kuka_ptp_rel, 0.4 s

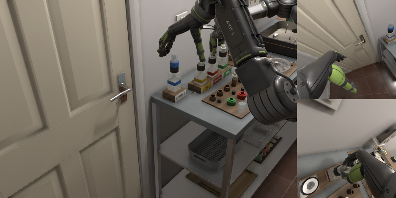R joints 108 35 -114 83 -111 91 -72, 592 -291 169, 1 -3 -100, 47 -88 4, 23, tips 15 28 124, 24 66 125, 6 67 125, -10 41 61, -22 40 54. L joints 131 60 -86 91 92 -98 31, 463 339 442, 0 0 -100, -100 0 0, 96, tips 15 12 123, 21 -106 124, 4 -106 125, -13 -107 122, -28 -104 102. Torso joints 457. Base. Camera 104 1101 831, 45 -71 -54, -85 -52 -4

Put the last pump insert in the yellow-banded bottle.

R: PTP_REL {A1 5.00, A2 1.81, A3 0.56, A4 4.01, A5 3.08, A6 3.52, A7 -0.56}
R: GRIP(27.8)
R: SET_thumb({thumb_x -0.2, thumb_y -1.5, thumb_z -0.1})
R: SET_index({index_x 0.0, index_y 3.4, index_z 0.0})
R: SET_ring({ring_x 0.0, ring_y 1.2, ring_z 3.7})
R: SET_little({little_x 0.8, little_y -1.2, little_z 4.6})
L: PTP_REL {A1 -0.09, A2 0.23, A3 -0.02, A4 0.42, A5 -0.02, A6 0.12, A7 0.18}
SET_torso({t1 1.7})
